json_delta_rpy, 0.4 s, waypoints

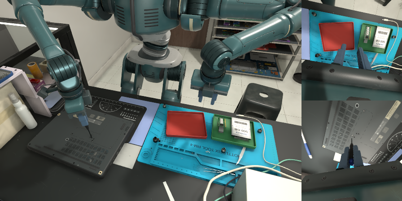R 500 -51 148, -1 1 -100, -81 -59 0, 10. L 299 325 178, -27 1 -96, 2 100 0, 31. Base. Camera 824 327 625, -69 -28 -67, -35 94 -3

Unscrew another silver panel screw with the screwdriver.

{"right": {"position": {"x": -0.2, "y": -4.1, "z": -1.4}, "rotation": {"roll": -0.9, "pitch": -0.1, "yaw": -47.3}, "grip": 0.00}, "left": {"position": {"x": -0.2, "y": 0.1, "z": 0.3}}, "base": {"forward": -0.2, "left": 0.0, "turn_left": 0.0}}
